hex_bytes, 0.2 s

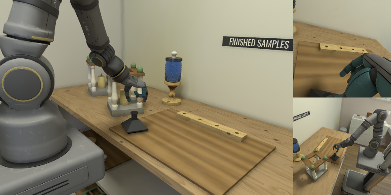R -31 249 766, 0 94 35, 100 0 1, 28, tips 12 11 104, 13 67 105, 5 37 62. Base. Camera 1199, 1 30 95, 100 -2 0

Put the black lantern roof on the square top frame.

7747DF80A8067FA7F8A77800800800800800800800800800800800800
